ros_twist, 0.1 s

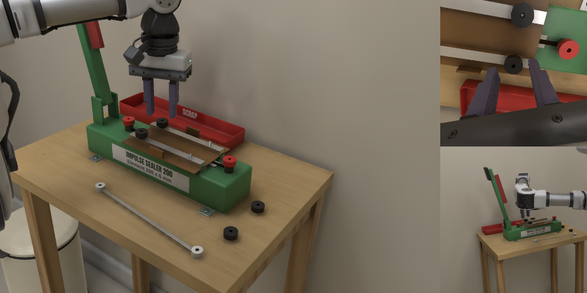R 746 105 118, 0 0 -100, -23 97 0, 36. Base. Camera 76 -327 487, 79 36 -49, 43 -90 5

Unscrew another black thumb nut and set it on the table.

twist: {linear: {x: 0.010, y: -0.003, z: -0.070}, angular: {x: 0.00, y: 0.00, z: 0.00}}
gripper: {position: 0.036}
cmd_vel: {linear: {x: 0.000, y: 0.000}, angular: {z: 0.00}}
